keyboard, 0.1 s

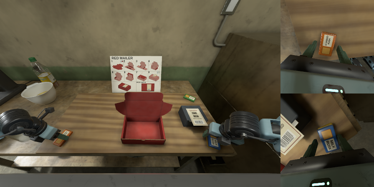R 378 501 205, 10 98 17, 88 0 -47, 66. L -426 501 219, 7 98 19, 95 -1 -31, 66. Base. Head 0 42. Camera 1427, 0 67 74, 100 0 0

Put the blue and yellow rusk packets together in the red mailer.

R> d1 f2 L> f3 w1
